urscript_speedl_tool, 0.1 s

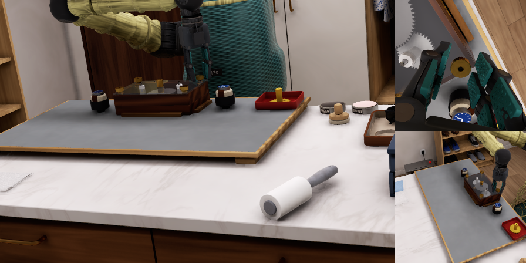R -48 417 1955, 0 100 0, 95 0 30, 35. Camera 540, -4 29 96, 99 13 0

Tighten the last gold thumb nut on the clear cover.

speedl(in_tool([-0.002, 0.003, -0.004, 0.00, -0.01, -0.91]), a=5)
rq_move(227)
